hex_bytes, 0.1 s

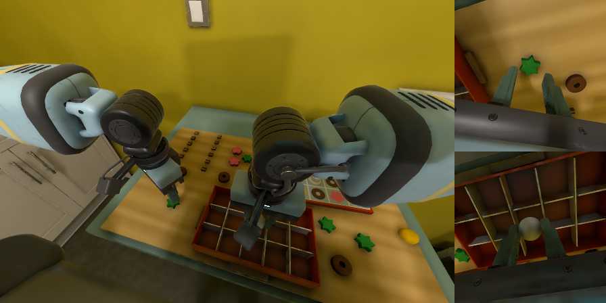R 64 336 146, 0 100 1, -96 0 27, 31. L -144 345 218, -1 100 0, -73 0 68, 37. Base. Head 15 44. Camera 409, 0 69 72, 100 0 0

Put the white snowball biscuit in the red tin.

80C7FE8508128097FFB8A8057FC87B8018007F3AA9800800800800800
